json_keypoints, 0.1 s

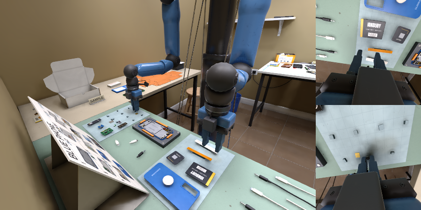R 372 -236 823, 0 0 -100, 1 -100 0, 9. L 451 282 903, 0 0 -100, 0 -100 0, 34. Base. Camera 834 442 1252, -61 -64 -46, -70 71 -6
{"right": {"points": [372.1, -236.0, 943.2, 372.0, -221.1, 823.2, 372.1, -250.4, 823.1]}, "left": {"points": [450.3, 281.6, 1022.6, 450.8, 254.8, 902.6, 450.8, 308.8, 902.6]}, "base": [0.0, 0.0, 0.000]}

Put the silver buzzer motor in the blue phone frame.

{"right": {"points": [372.1, -236.0, 943.2, 372.0, -221.8, 823.2, 372.2, -249.8, 823.2]}, "left": {"points": [450.3, 281.7, 1022.6, 450.8, 254.8, 902.5, 450.7, 308.8, 902.6]}}
